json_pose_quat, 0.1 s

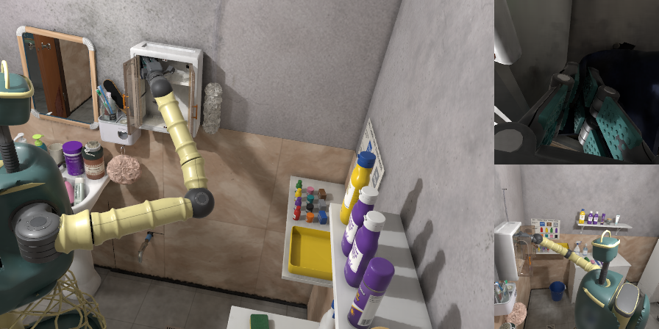R 655 303 1518, 16 96 21, 4 21 -98, 8. Base. Camera 14 -1268 2110, 52 65 -55, 82 -57 11
{"arm": {"position": [0.655, 0.303, 1.518], "rotation": [0.776, -0.626, 0.052, -0.064], "gripper": 0.008}, "base": [0.000, 0.000, 0.000]}

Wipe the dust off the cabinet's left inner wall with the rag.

{"arm": {"position": [0.660, 0.310, 1.521], "rotation": [0.785, -0.608, 0.073, -0.091], "gripper": 0.004}}
